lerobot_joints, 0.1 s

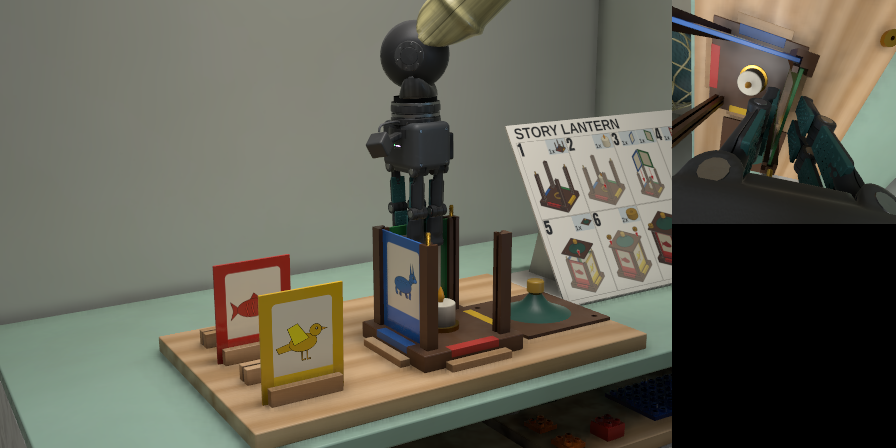R joints 149 -2 19 104 -11 -47 137, 706 -43 159, -1 0 -100, 92 -38 -1, 22. Torso joints 500. Camera 73 886 430, 62 -75 -22, -77 -63 -3
{"j1.pos": 149.1, "j2.pos": -2.0, "j3.pos": 18.7, "j4.pos": 104.0, "j5.pos": -10.7, "j6.pos": -47.0, "j7.pos": 137.2, "grip.pos": 20, "t1.pos": 499.9}

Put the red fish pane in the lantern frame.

{"j1.pos": 149.2, "j2.pos": -2.0, "j3.pos": 18.7, "j4.pos": 104.0, "j5.pos": -10.7, "j6.pos": -47.0, "j7.pos": 137.2, "grip.pos": 20, "t1.pos": 499.9}
